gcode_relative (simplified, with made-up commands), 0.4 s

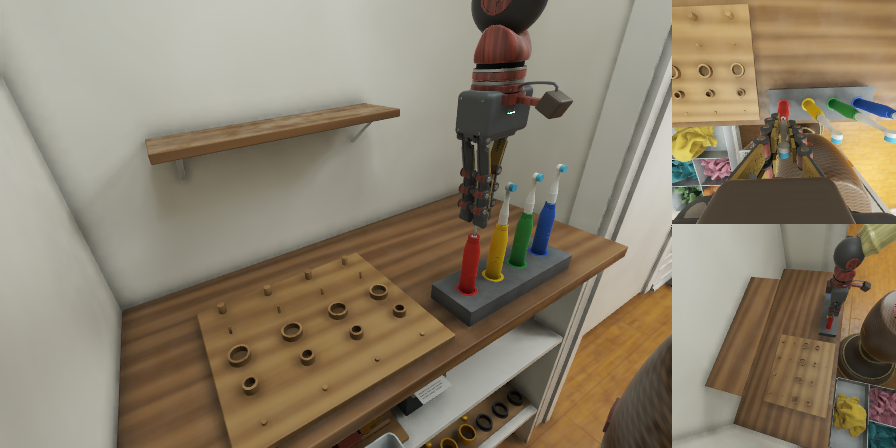R 437 53 194, -1 0 -100, -18 -98 0, 11. Base. Camera 220 510 432, 70 -54 -47, -64 -76 -7

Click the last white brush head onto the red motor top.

G91 G1 X-0.4 Y-0.4 Z-8.7 A0.0 B0.0 C0.0 S0.0
